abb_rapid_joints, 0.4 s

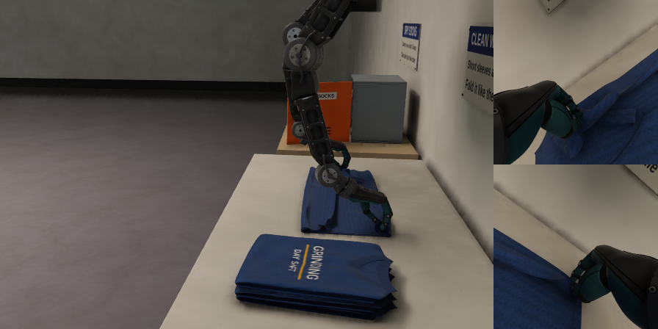R joints -39 -8 13 59 -23 38 12, 102 -233 829, 31 0 -95, 95 0 31, 0, tips 18 47 121, 23 59 126, 4 54 125, -12 52 122. L joints -51 -1 2 60 -3 46 1, 0 241 862, 32 1 -95, -95 0 -32, 0, tips 17 -47 121, 22 -60 126, 4 -55 124, -12 -52 122. Torso joints 721. Base. Camera -81 -1693 1419, -14 95 -27, 99 15 0
T_ROB_R: MoveAbsJ [-38.7,-7.8,13.5,58.6,-23.4,37.7,11.8], vmax, fine, tool0;
T_ROB_R: g_MoveTo 0.0;
T_ROB_R: Set_thumb [17.8,46.9,121.3];
T_ROB_R: Set_index [23.1,59.1,125.9];
T_ROB_R: Set_middle [4.1,54.1,124.8];
T_ROB_R: Set_ring [-12.3,51.5,121.6];
T_ROB_L: MoveAbsJ [-50.5,-0.7,2.2,60.2,-2.7,46.2,1.4], vmax, fine, tool0;
T_ROB_L: g_MoveTo 0.0;
T_ROB_L: Set_thumb [17.1,-46.7,121.1];
T_ROB_L: Set_index [22.4,-59.6,125.7];
T_ROB_L: Set_middle [3.9,-54.9,124.0];
T_ROB_L: Set_ring [-12.4,-51.8,121.9];
Set_torso [720.8];
Set_base [0.0,0.0,0.0];

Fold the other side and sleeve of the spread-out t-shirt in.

T_ROB_R: MoveAbsJ [-35.1,-6.1,12.6,50.0,-18.3,45.1,7.5], vmax, fine, tool0;
T_ROB_R: Set_thumb [18.5,65.7,111.3];
T_ROB_R: Set_index [20.3,40.8,118.5];
T_ROB_R: Set_middle [4.7,47.0,121.4];
T_ROB_R: Set_ring [-12.3,50.5,121.6];
T_ROB_L: MoveAbsJ [-39.7,-0.2,2.4,39.8,-2.6,58.5,1.2], vmax, fine, tool0;
T_ROB_L: Set_thumb [18.2,-65.2,112.0];
T_ROB_L: Set_index [20.1,-40.4,117.7];
T_ROB_L: Set_middle [4.4,-48.9,121.2];
